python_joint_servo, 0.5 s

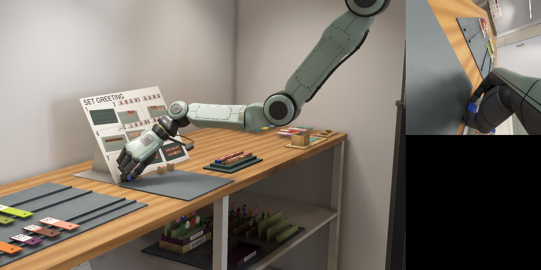R joints 23 29 60 37 -55 -99, 771 -185 870, 44 -31 -84, 60 80 2, 16, tips 19 32 148, 20 81 150, 8 53 90, -13 49 80. Torso joints 734. Base. Camera 586 1801 1419, -3 -98 -20, -100 2 1
arm.servo_j([0.399, 0.514, 1.041, 0.651, -0.952, -1.734])
arm.gripper.move(0.016)
arm.move_thumb(0.019, 0.032, 0.148)
arm.move_index(0.020, 0.081, 0.150)
arm.move_middle(0.008, 0.053, 0.090)
arm.move_ring(-0.013, 0.049, 0.080)
torso.move(0.734)
base.move(0.000, 0.000, 0.000)

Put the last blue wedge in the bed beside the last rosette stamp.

arm.servo_j([0.398, 0.517, 1.034, 0.653, -0.947, -1.737])
arm.gripper.move(0.005)
arm.move_thumb(0.019, 0.039, 0.148)
arm.move_index(0.020, 0.074, 0.150)
base.move(0.000, 0.000, -0.001)
